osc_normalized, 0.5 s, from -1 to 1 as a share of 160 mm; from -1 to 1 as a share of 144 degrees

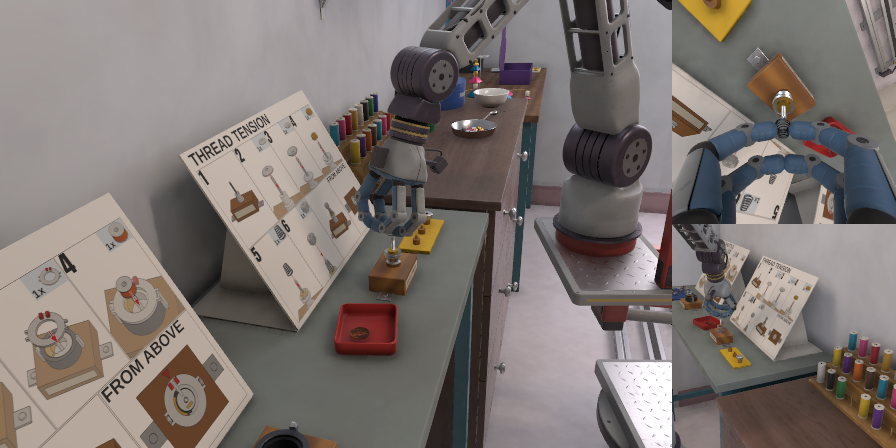R 763 337 94, 28 20 -94, -60 80 0, 10, tips 19 -13 131, 18 13 131, -18 6 127, -18 -7 127. Base. Camera 729 1150 484, 12 -90 -41, -99 -10 -7

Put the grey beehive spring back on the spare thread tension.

[0.001, -0.001, -0.013, 0.002, 0.002, 0.000, 1.00, 0.000, 0.000, 0.000, 0.000, 0.000, 0.000, 0.000, 0.000, 0.000, 0.000, 0.000, 0.000, 0.000, 0.000, 0.000]
